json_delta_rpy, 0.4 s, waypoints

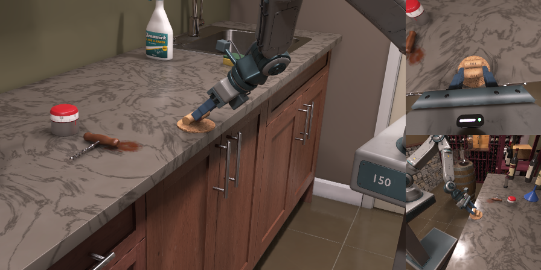R 157 -512 41, 13 -69 -71, -98 -19 0, 43. Camera 1057 193 452, -73 -57 -38, -63 78 4

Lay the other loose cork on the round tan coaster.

{"arm": {"position": {"x": -0.1, "y": 0.1, "z": -15.9}, "grip": 0.30}}
